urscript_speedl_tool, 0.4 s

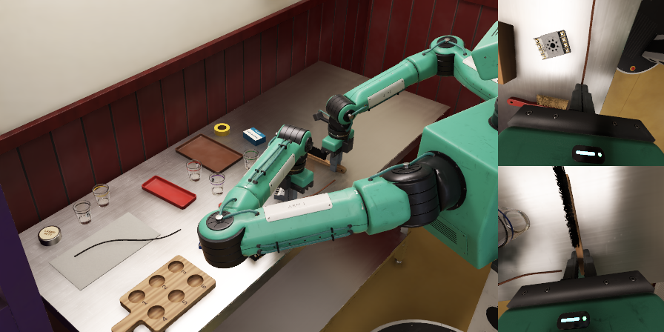R 269 1025 1362, 0 100 0, 65 0 76, 11. L 111 980 1134, 0 100 -1, 75 0 -67, 1. Base. Camera 1038, 0 60 80, 100 0 0

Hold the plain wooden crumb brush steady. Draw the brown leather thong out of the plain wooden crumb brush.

speedl(in_tool([0.001, 0.001, 0.000, 0.00, 0.00, 0.00]), a=5) # right
rq_move(181) # right
speedl(in_tool([0.005, 0.000, -0.038, 0.00, 0.00, -0.05]), a=5) # left
rq_move(255) # left
set_base([0.000, 0.000, 0.000])
